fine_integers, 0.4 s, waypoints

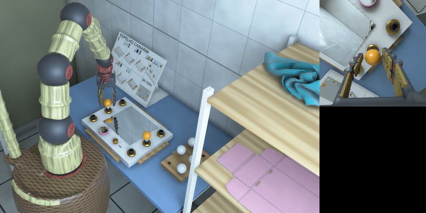R 544 94 104, 0 0 -100, -31 95 0, 54. Base. Camera -645 -665 1307, 70 27 -66, 40 -92 5
54350,9445,10447,-4898,30994,15,5411,0,0,0

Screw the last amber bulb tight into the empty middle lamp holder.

54413,9455,10471,-18706,25146,-1,5414,15,-1,1
